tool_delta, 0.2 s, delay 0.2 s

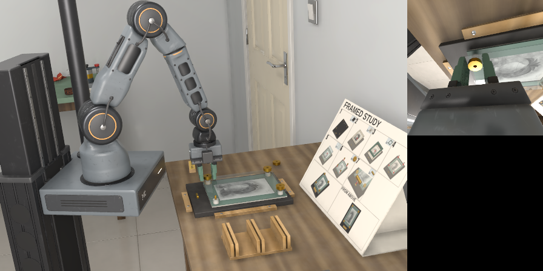R -39 659 1510, 0 100 0, 99 0 15, 29. Base. Camera 711, -3 33 94, 100 8 0

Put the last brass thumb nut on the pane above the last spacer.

R500501496500500500507 B500500500
